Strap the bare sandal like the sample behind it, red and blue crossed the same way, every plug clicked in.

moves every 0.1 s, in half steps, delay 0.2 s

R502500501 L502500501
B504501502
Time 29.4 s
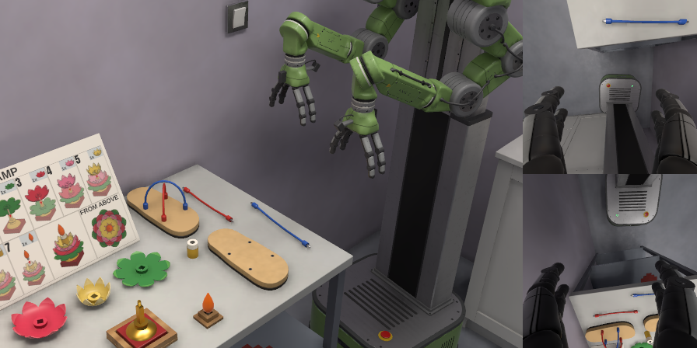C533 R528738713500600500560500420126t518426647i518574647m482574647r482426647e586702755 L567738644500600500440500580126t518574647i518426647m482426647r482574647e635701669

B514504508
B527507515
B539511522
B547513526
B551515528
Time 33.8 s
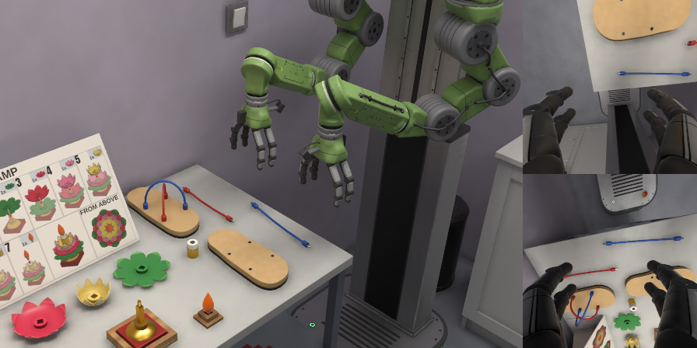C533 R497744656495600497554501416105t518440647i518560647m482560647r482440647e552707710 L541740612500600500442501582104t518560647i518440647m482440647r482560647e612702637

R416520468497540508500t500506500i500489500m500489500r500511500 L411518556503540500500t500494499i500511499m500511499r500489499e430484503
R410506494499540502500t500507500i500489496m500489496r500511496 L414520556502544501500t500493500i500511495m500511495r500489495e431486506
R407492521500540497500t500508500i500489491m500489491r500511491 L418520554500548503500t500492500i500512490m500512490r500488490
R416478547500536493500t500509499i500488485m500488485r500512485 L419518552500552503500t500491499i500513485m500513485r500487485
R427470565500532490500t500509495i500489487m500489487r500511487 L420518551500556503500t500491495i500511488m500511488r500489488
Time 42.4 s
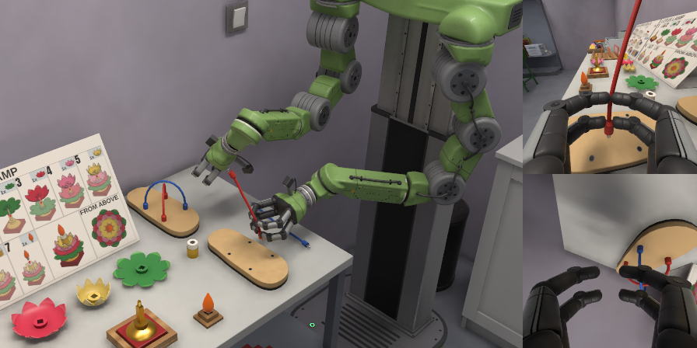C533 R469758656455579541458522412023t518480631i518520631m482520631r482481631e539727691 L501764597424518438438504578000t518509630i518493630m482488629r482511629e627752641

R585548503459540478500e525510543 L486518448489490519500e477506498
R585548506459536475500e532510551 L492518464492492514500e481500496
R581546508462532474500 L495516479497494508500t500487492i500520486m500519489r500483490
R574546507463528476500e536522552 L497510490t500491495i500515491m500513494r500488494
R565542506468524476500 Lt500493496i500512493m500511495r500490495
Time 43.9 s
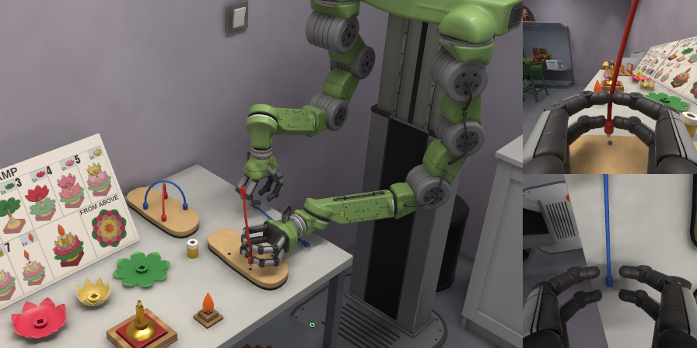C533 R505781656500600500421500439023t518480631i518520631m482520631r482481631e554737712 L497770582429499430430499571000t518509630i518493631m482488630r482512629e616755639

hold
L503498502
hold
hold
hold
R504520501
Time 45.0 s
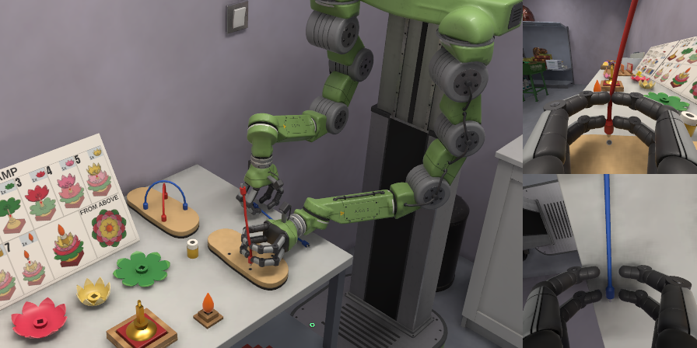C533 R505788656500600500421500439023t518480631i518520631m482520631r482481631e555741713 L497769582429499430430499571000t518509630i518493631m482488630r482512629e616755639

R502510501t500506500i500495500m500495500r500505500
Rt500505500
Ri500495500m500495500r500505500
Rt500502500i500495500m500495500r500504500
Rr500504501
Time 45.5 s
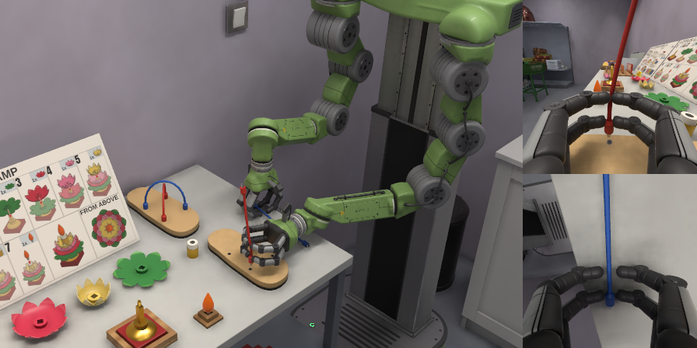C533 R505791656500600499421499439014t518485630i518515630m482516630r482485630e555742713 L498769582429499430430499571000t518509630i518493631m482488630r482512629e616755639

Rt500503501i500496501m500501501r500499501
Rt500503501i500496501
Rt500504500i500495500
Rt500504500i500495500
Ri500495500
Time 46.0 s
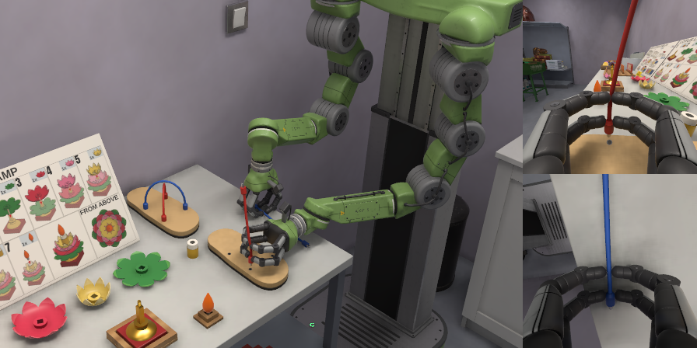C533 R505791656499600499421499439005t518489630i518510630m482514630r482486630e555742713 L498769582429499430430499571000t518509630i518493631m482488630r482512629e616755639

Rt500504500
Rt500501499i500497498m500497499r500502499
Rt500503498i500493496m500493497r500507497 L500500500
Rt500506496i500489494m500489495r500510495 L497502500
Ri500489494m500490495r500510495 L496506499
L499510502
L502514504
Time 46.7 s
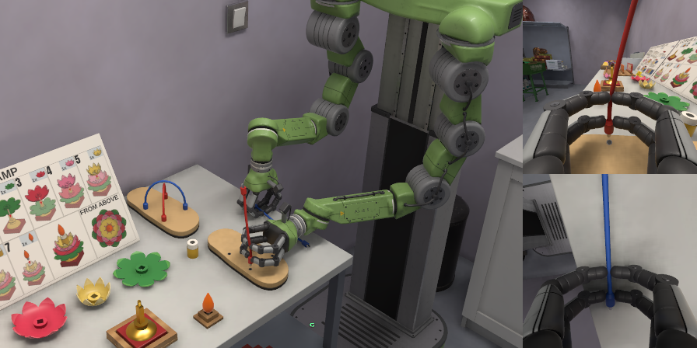C533 R505791656500600499421499439002t518490630i518509630m482513630r482487630e555742713 L497770582429499430430499571000t518509630i518493631m482488630r482512629e616755639

L502512504
L502508501
L500506500
L498506499
L500508500
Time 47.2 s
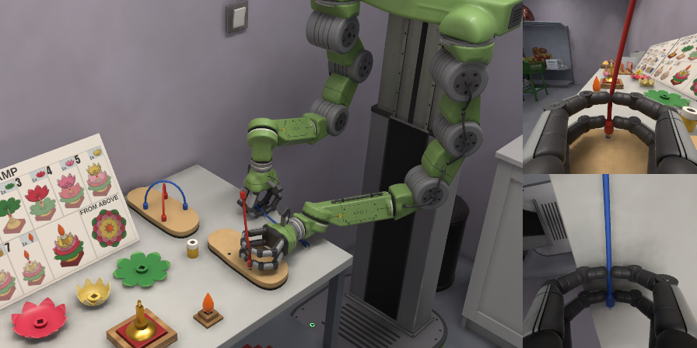C533 R505791656500600499421499439002t518491629i518508630m482512629r482487629e555742713 L497773583429499430430499571000t518509630i518493631m482488630r482511629e615755639

L502510501
L502508501
Lt500490494i500515490m500514492r500487493
Lt500488493i500518488m500517490r500485491
Lt500487491i500520485m500519488r500482489
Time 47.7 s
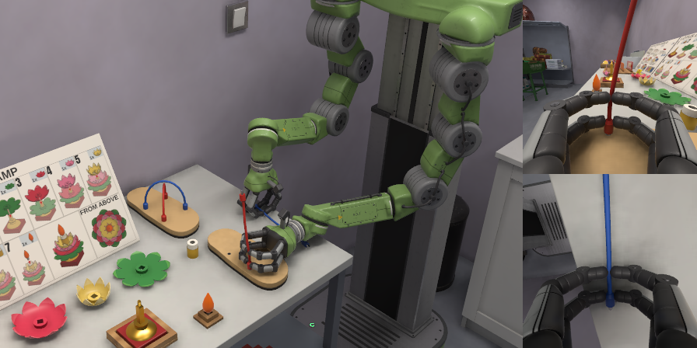C533 R505791656500600499421499439002t518491629i518508630m482512629r482487629e555742713 L497774583429499430430499571000t518509630i518493631m482487630r482511629e615756639

Lt500485490i500522483m500521486r500480487
Lt500484488i500524481m500523484r500478485
L503506500499500502500t500482486i500527477m500526481r500475482
L504512501498500503500t500481486i500528476m500527480r500475481
L503520502498500503500
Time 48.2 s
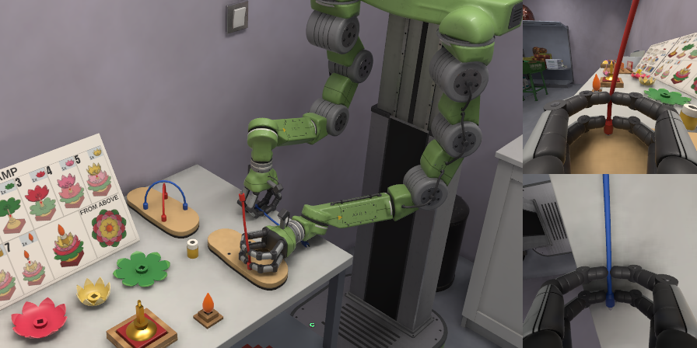C533 R505791656500600499421499439002t518491629i518508630m482512629r482487629e555742713 L497774583429499430430499571000t518509630i518493631m482488630r482511629e615756639

L503526502
L503526500
R503506502 L504532501498500499500r500475482
L504534501
R497502498 L497504498500500500500
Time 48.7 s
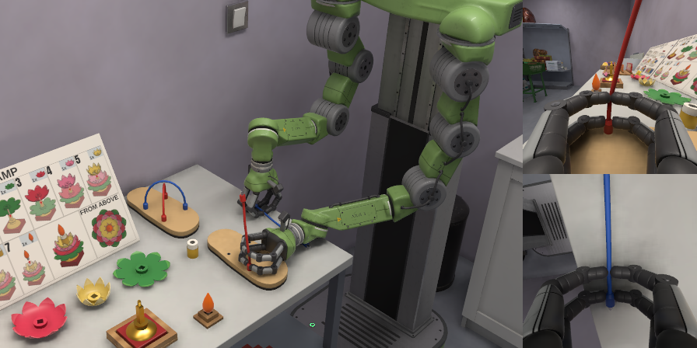C533 R505791656500600499421499439002t518491630i518508630m482512629r482487629e555742713 L497776583429496430430498571000t518508630i518493631m482488629r482510628e613756639

R494502495
hold
R496502499500500500500
R497502500
L500502500
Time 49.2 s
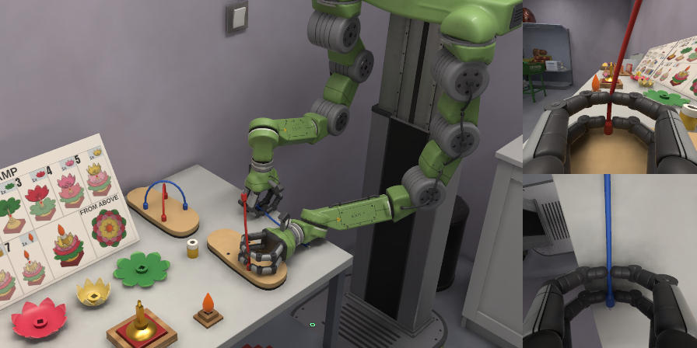C533 R506791656500600499421499439001t518491630i518508630m482512629r482487629e555742713 L496775583429496430430498571000t518508630i518493631m482488629r482510628e613756639

hold
hold
hold
hold
R498492496503494502500 Li500528477
R493482490506484505500t500510494i500484490m500485491r500516491 Lt500487490i500521483m500521486r500481488
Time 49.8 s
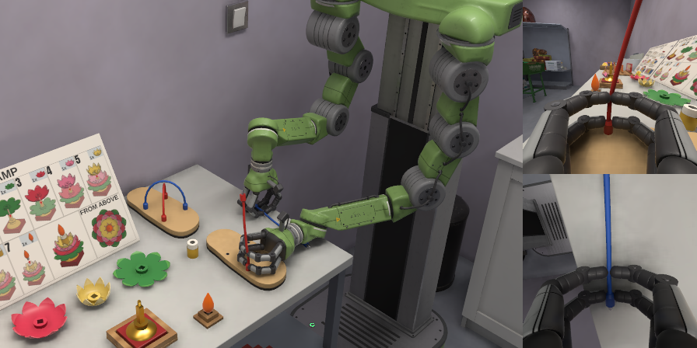C533 R505791656500600499421499439001t518491630i518508630m482512629r482487629e555742713 L496775582429496430430498571000t518508630i518493631m482488629r482510628e613756639

R484478478510470510500t500515490i500476483m500478485r500523485 L503500502t500500497i500504494m500507496r500495497
R477478471513456512500t500516489i500476482m500477484r500523484 Lt500510500i500490499m500495500r500507501
R473478465512446514500r500523485 Lt500511501i500487500m500493501r500509502
R472480467511442515500i500475482 L506498502500500500500t500511502i500486501m500492501r500510502
R470482470507438515500r500524485 L514496508503498500500t500505501i500493501m500495501r500506501
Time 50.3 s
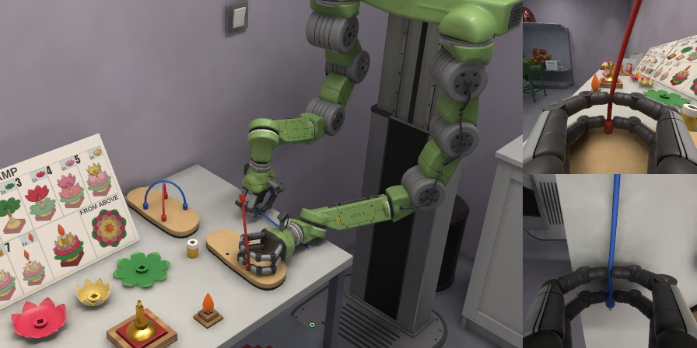C533 R502787652493600505435500424000t518492630i518508630m482511629r482488629e551740709 L496776583429496430430498571003t518511629i518491629m482486630r482512629e613756639

R469482472504436515500 L524494515505496496500t500501500m500498500r500502500
R469482475501436513500m500477485 L535490516512490494500t500499500i500501500r500499500
R471482476498434509500r500524484 L544492515522484491500m500501500
R469482477498434503500i500475481e495490496 L548494508529480487500e516494505
R470480480499436502500e495492496 L550498502535476483500e514486501
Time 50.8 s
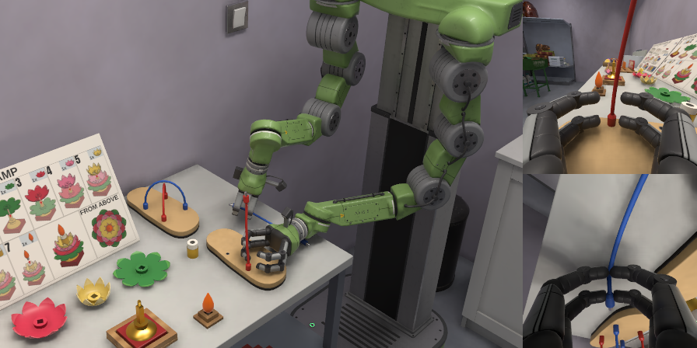C533 R492782643477597503488500401000t518492630i518508630m482511629r482488629e548738704 L501775585432502427427496568024t518520631i518480630m482480630r482520630e618755640

R471480481498438499500e487486491 L549500494540472482500e504490501
R473480483500438497500 L548502488543468482500
R475480484502438494500 L546504482545466483500
R476478485503440492500 L541504478545466483500
R479478485506440492500 L537504473545466486500
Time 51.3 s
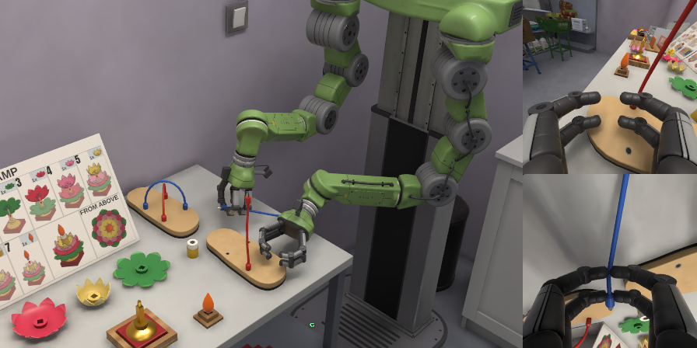C533 R484777637480597488546498411000t518492630i518508630m482511629r482488629e545735702 L514776584452536420413488547023t518520631i518481630m482480630r482519630e621753640

R481480486510440493500 L535502469545466486500
R482478484513442492500 L528502466547466487500
R485478484516442492500 L522502464548468488500
R485478484521440495500 L513500462548470488500
R487480483524438498500 L503498465551472488500
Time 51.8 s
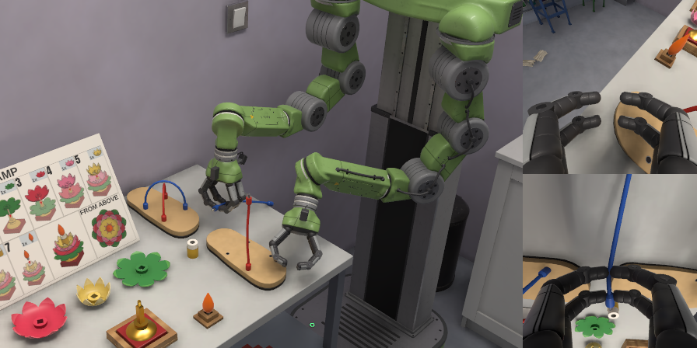C533 R479772633495599489586498449000t518492630i518508630m482511629r482488629e535727693 L524778578482573434402488514023t518520631i518481630m482481630r482519630e609749637

R490480483524438501500 L490498473554476490500
R493480482525440503500 L477498481555480493500
R496480482527440507500 L464498496553486499500
R500482483529438511500 L457502508548494503500
R502482484528438516500 L466510512533498502500
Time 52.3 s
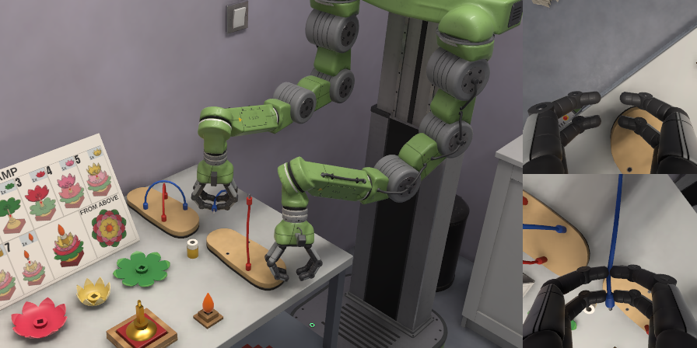C533 R475767629498600509600502503000t518492630i518508630m482511629r482488629e527715681 L524779571501596474401498487023t518520631i518481630m482481630r482519630e589738623

R503484482526440519500 L480518510518500503500
R506486482525440523500e528510486 L494522508508500503500
R507488483523440527500 L500524503
R509490482521442528500 L502530501
R508492479519442531500e540538517 L502532501e503492502
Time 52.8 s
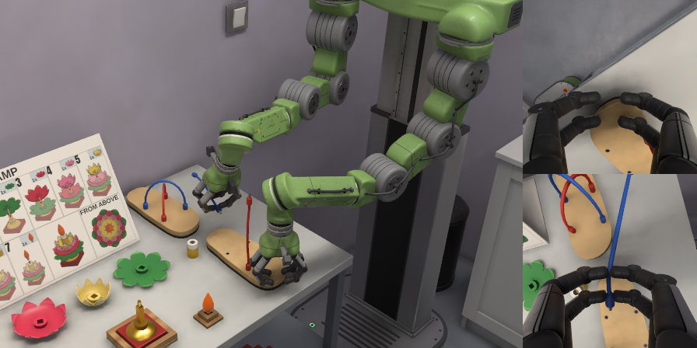C533 R474763624473593526581508558000t518492629i518508630m482511629r482488629e531710674 L516783573500600500401500483023t518520631i518481630m482481630r482519630e580733614

R510496480517442535500e542552531 L503530502e503490502
R510498480514444535500e541546545 Lm500499503r500502503
R511502478510446537500
R509502477507446538500 L506518502m500498504r500503504
R512504477504446538500 Lm500498505
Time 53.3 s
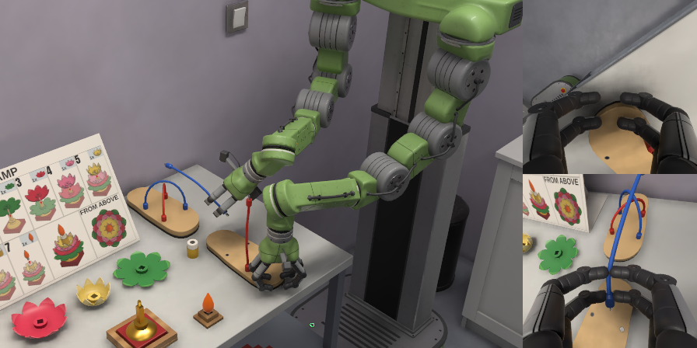C533 R475760619438577518541512590000t518492629i518508630m482511629r482488629e542720681 L515787573499600501401499484023t518520631i518481630m482482628r482518628e580732614

R512506477502448538500 Lm500497505r500504505
R511508475499450539500 Lm500496505r500504505
R512512474496452539500 Lm500496505r500504505
R511516471494452538500 Lm500495506
R511518471494454538500 Lr500505505
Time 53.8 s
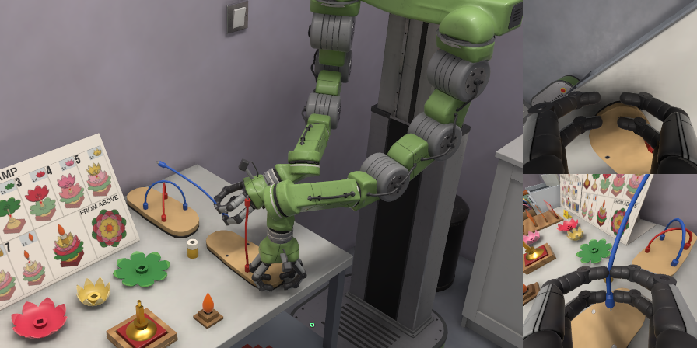C533 R477761612415550484489512599000t518492629i518507630m482511629r482488629e549730698 L515787573499600501401499483023t518520631i518481630m482483629r482518629e580733614

R511520471490458537500 Lm500494506r500505505
R510524470488462533500 Lr500506505
R510528470489466529500 Lm500493506r500506505
R507528473489472525500
R504526481493482517500 Lm500492506r500507505
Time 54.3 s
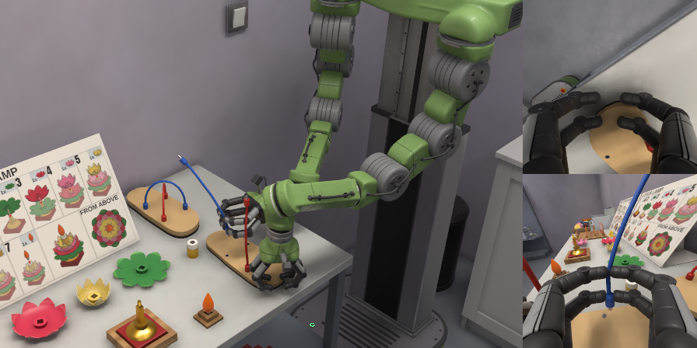C533 R481764603417518447447506584000t518492629i518507630m482511629r482488629e552740709 L515787573499600501401499483023t518520631i518481630m482483630r482518630e580732614

R501520488496490509500
R502512494499494504500 Lm500491506r500508505
hold
Lm500490506
Lr500509506
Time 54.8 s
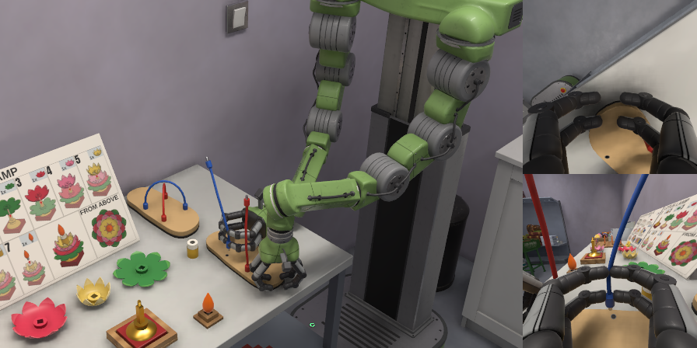C533 R483770597427502431431501573000t518492629i518507630m482511629r482488629e552747710 L515787573499600501401499483023t518520631i518481630m482483630r482518630e580732614

Lm500489506
Lr500510506
Lm500489506
Lm500488506r500511506
hold
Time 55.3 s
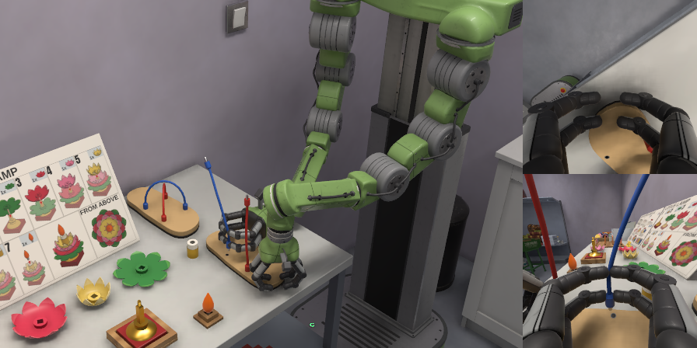C533 R483770597428501431431501572000t518492629i518507630m482511629r482488629e552747710 L515787573499600501401499483023t518520631i518481630m482482630r482518630e580732613

R499500502498500499500 Lr500512506
R495504504t500515489 Lm500487506
R494510505498500499500 Lr500513506
R498512503 Lm500486507
R502512501
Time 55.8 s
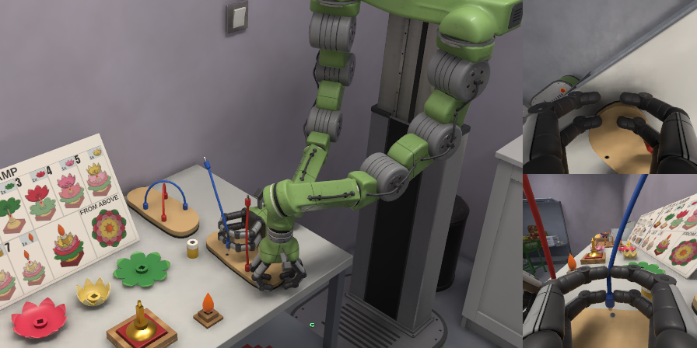C533 R482771597428501431431502572000t518492629i518507630m482511629r482488629e552747710 L515786573499600501401499483023t518520631i518481630m482482630r482518630e580732613

R500510500 Lr500514507
R498510499 Lm500485507
R500508497 Lr500515507
R500508497
R500510500 Lm500484507r500516507
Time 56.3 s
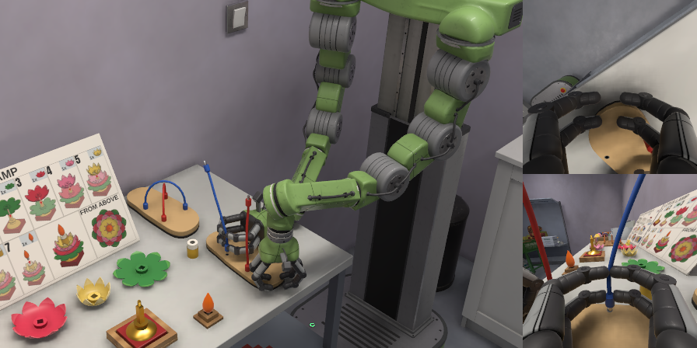C533 R482774598428501431431502572000t519492629i518507630m482511629r482488629e552748710 L515786573499600501401499483023t518520631i518481630m482482630r482518630e580732613

R502512501
Lr500516507
Lm500483508r500516507
hold
Lr500516507
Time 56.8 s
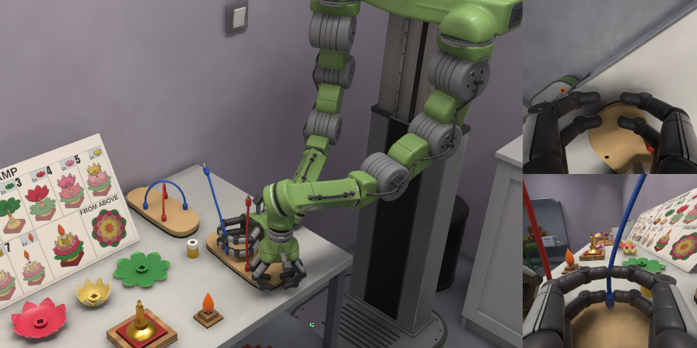C533 R482775598428501431431502572000t519492629i518507630m482511629r482488629e552749709 L515786573499600501401499483023t518520631i518481630m482482630r482518630e580732613

Lm500482508r500516507
hold
R500506503498500499500t500517488i500473478m500475482r500526481 Lr500516507
R500510503497500498500r500527481 Lm500481508
R499514502m500475481
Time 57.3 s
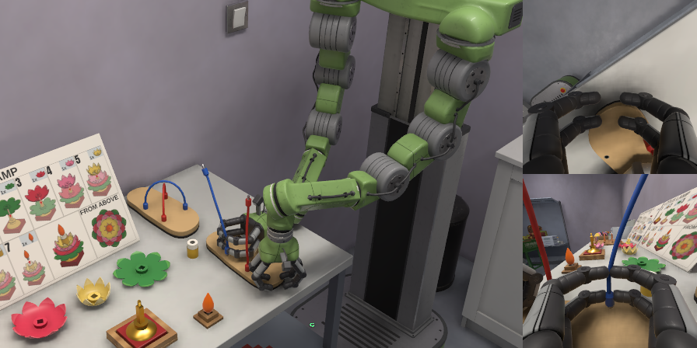C533 R482776598428501431431502572000t519492629i518507630m482511629r482488629e552749709 L515786573499600501401499483023t518520631i518481630m482482630r482520630e580732613

R500518500500500497500
R500522500 Lm500483507r500513506
R502526501m500475482 Lr500510505
R502524501 Lm500487506r500508505
R502530501t500517487 Lm500488506r500507505
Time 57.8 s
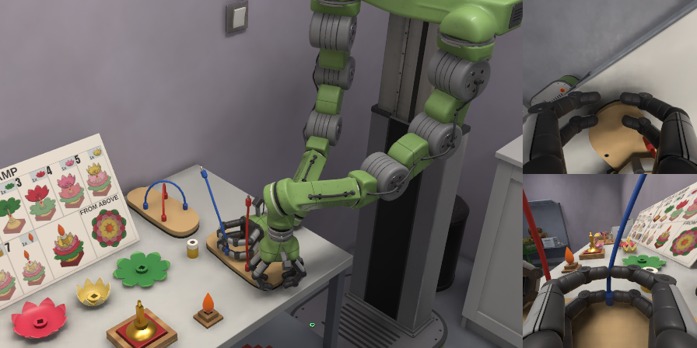C533 R482777598428501431431505572000t519492629i518508630m482510628r482488629e552750708 L515786573498600501401499483023t518520631i518481630m482476632r482525632e580732613

R502532501 Lm500489506r500506505
Lm500490505r500504504
R500522503 Lm500491505r500503504
R500506503 Lr500502503
R500500503 Lm500492505r500501503
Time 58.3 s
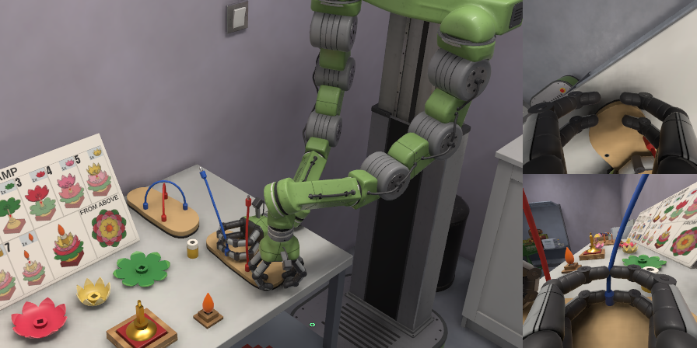C533 R482778598428500431431506572000t519492629i518508630m482511628r482488629e551750708 L515786573498600501401498483023t518520631i518481630m482477632r482525632e580732613

Rr500528480 Lm500494505r500500503
Lm500495505r500500503
Lm500496505r500499503
R500500500 Lm500497504r500498502
Rt500514489i500476481m500478485r500524483 Lm500498504
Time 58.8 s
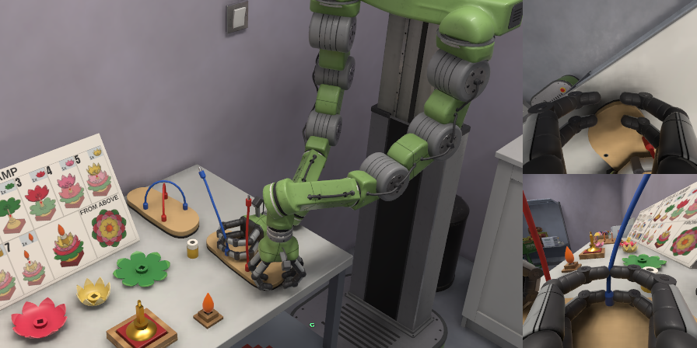C533 R482777598428501431431505572000t519492629i518508630m482510628r482488629e552750709 L515786573498600501401499483023t518520631i518481630m482475632r482524632e580732613

R502500501t500504496i500490492m500490494r500512493 Lm500499504r500497502
Rt500492501i500507499m500504501r500498500 Lm500501504r500496501
Rt500489501i500512500m500509502r500493501 Lm500502504r500495501
Rt500488502i500514501m500510502r500493501 Lm500503503r500494500
Ri500509501r500494500 Lm500503503
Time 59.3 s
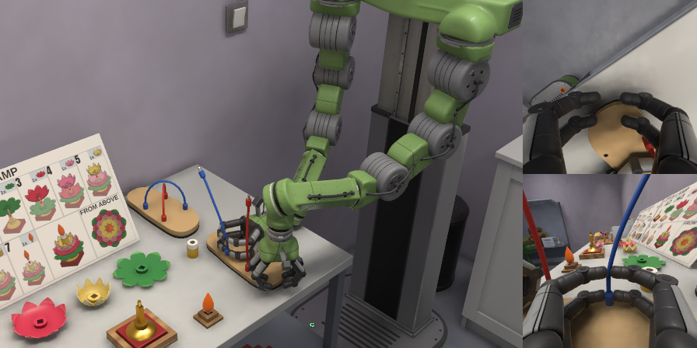C533 R482777598428501431431505572005t519488629i518510629m482512629r482486630e552750709 L515786573499600501401499483023t518520631i518481630m482475632r482524632e580732613

Rt500498501i500503501m500503501r500498500 Lm500504503r500493500
R498500499 Lm500504503r500494500
Rt500501500m500499500r500501500 Lm500505503
R500500500 Lt500501500i500498501m500503503r500498500
R500498500 L504514501497498498500t500503500i500497501m500501503r500501500
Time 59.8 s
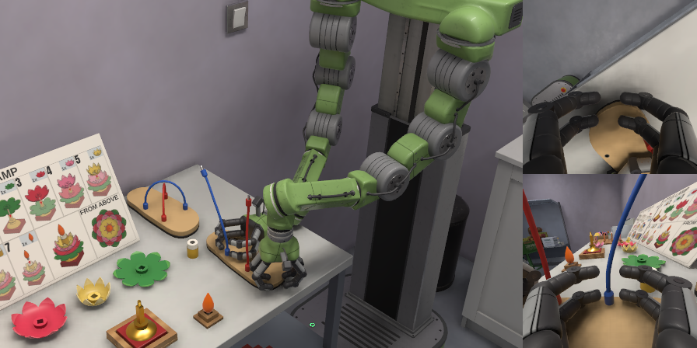C533 R482777598428501431431505572024t519480631i518520631m482520631r482480631e552750709 L515786573499600501401499483023t518520631i518481630m482477631r482519631e580732613

L506498502494494498500i500497500r500502500
R504498505500502500500 L509476502486482499500m500500502r500503500
R513494517501504498500 L514456505475466504500r500503500
R519488531505510494500 L517446510467456511500m500499499
R520486544508518486500 L518448516466454520500m500499498
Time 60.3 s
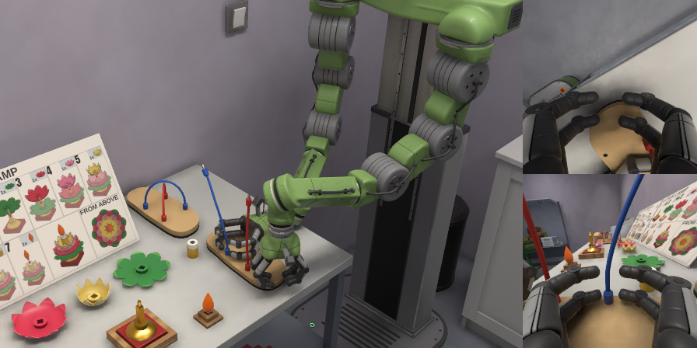C533 R482777599427502432432505573024t519480631i518520631m482520631r482480630e552749710 L516783573500600495403499474029t518523631i518478630m482479633r482520631e581733615

R513492549512524477500 L514456518467456528500m500499498
R503498550514530471500 L510464517470458535500
R493504547514534463500 L507468515473462540500
R490508545514536461500 L504470515477466545500
R486508542514536458500 L501472518482470549500
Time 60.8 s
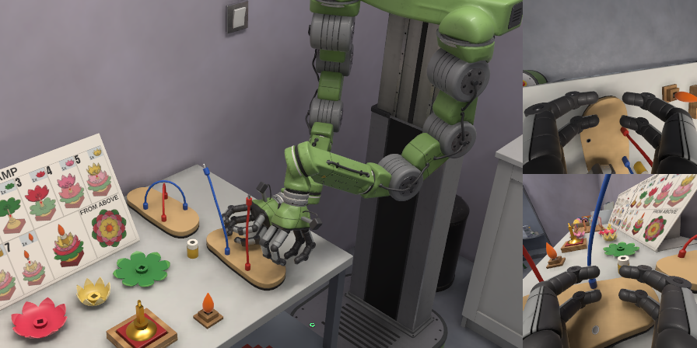C533 R485775610418519446446508584024t519480631i518520631m482520631r482480630e554742716 L519771576487593466423469445029t518523631i518478630m482478631r482522631e593741627

R485508541512534454500 L500472520487472552500
R480510537511532451500 L499472519491474553500
R478510533511530448500 L497474520495476554500
R475508527512526447500 L496476519497478555500
R475506521513522445500 L494476518499480556500
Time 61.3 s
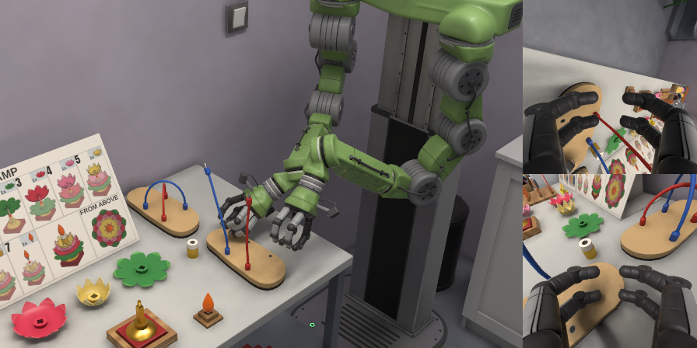C533 R480779623424561478482513598024t519480631i518520631m482519631r482480630e552734710 L518762580459572444468431435029t518523631i518478630m482478631r482522631e609750636

R476500509511514444500e456478438 L491476518501482556500e533508509
R477494501511504444500e444474434 L491478518504484555500e548506513
R481488489513494445500 L491478518507486555500e546504512
R485482477511488448500 L490478520507488555500e540504510
R492478467509482454500 L489478519508490553500
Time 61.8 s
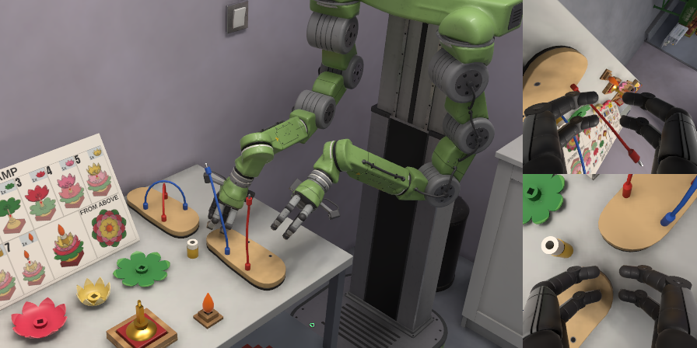C533 R475781626463593495500505600024t519480631i518520631m482519631r482480630e543727695 L516755585439547436517428432029t518523631i518477630m482478631r482522631e622754640

R497478460508478462500 L487480518508492550500
R500486463506480472500 L487480515509494549500
R503496472502486484500 L487482515510496547500
R503500485500492493500 L489482515510496544500
R504500495500496497500 L489482515509498542500
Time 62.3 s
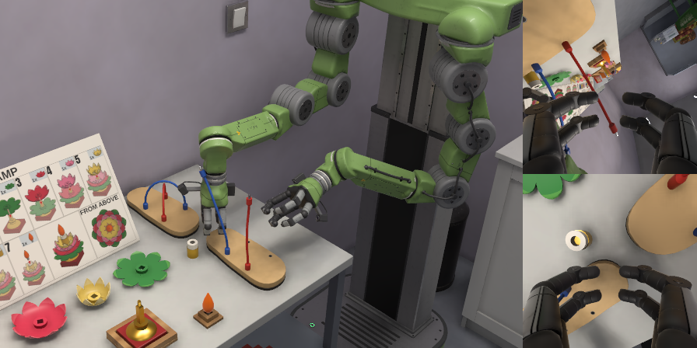C533 R474777617498600500484500599024t519480631i518520631m482519631r482480630e525716677 L511748589429520433551450430029t518523631i518477630m482478631r482522631e630755642

L486484512508498540500
L485486511507498538500
L485486511508500536500
L484486508508500533500
L486490505507500528500
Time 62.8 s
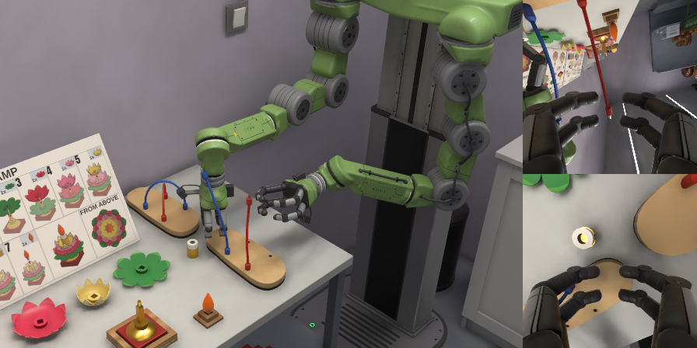C533 R475778616500600500481500598024t519480631i518520631m482519631r482481630e524715675 L507744592427499432566478429029t518523631i518477630m482478631r482522631e629757641

R502498501 L486492502505500521500
L492494501502500511500
L497498500
hold
hold
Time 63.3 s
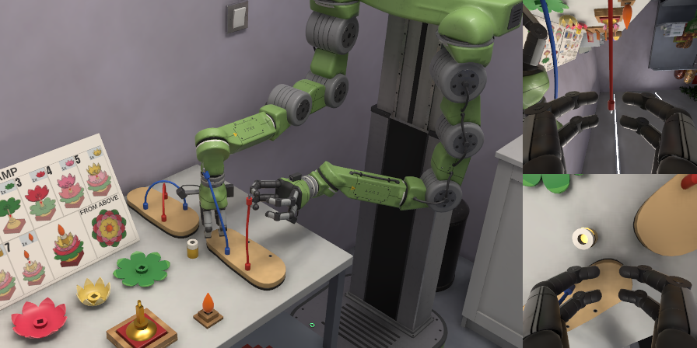C533 R474778616500600500481500598024t519480631i518520631m482519631r482481630e524715675 L504741593428488432569493428029t518523631i518477630m482478631r482522631e625758641

hold
hold
hold
R502496501
hold
